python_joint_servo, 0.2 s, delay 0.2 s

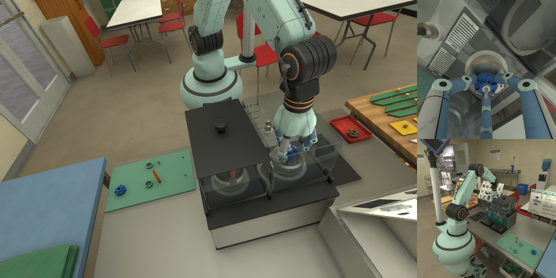R joints -10 31 84 -2 57 -1, 540 97 976, 0 0 -100, 98 21 0, 37, tips 0 -28 146, 23 12 146, -23 13 146. Torso joints 269. Base. Camera 868 -132 1418, -71 5 -70, 21 97 -15
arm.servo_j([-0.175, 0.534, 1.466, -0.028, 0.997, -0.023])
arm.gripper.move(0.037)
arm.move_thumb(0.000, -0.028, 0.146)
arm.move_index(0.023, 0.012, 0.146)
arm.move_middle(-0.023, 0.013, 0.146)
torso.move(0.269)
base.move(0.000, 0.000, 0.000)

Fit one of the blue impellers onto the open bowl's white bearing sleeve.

arm.servo_j([-0.175, 0.535, 1.467, -0.028, 0.994, -0.023])
arm.gripper.move(0.041)
arm.move_thumb(0.000, -0.030, 0.146)
arm.move_index(0.025, 0.014, 0.146)
arm.move_middle(-0.026, 0.014, 0.146)
